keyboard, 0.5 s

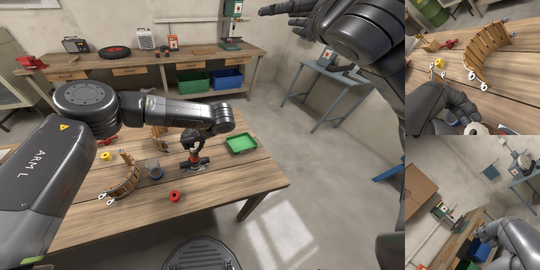R 181 20 424, -55 10 83, 83 -3 56, 96, tips 15 -12 123, 21 106 124, 4 106 125, -13 107 122, -28 104 102. L -35 440 361, 0 100 1, 93 0 -37, 29, tips 14 -24 124, 24 -68 126, 6 -68 126, -10 -43 55, -22 -42 51. Base. Head -4 42. Camera 586, 0 71 70, 100 0 0

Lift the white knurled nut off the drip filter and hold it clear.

R> a1 L> f1 s1 e62 z6 thumb 1 1 0 index 0 -2 0 middle 0 -2 0 ring 0 2 8 little 0 1 6
